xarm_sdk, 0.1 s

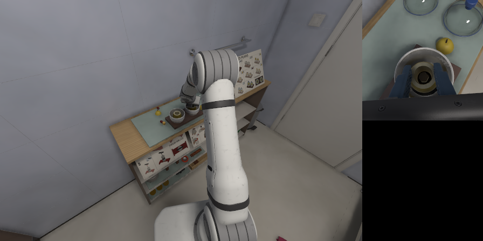R 728 -56 899, 57 -29 -77, -46 -89 0, 34. Camera 5 137 1472, 71 -11 -70, -16 -99 0
arm.set_servo_cartesian([728.0, -55.9, 899.4, -179.7, -39.4, -27.3])
arm.set_gripper_position(263)

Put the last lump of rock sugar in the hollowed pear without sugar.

arm.set_servo_cartesian([724.0, -49.7, 916.5, -179.5, -39.9, -26.5])
arm.set_gripper_position(201)
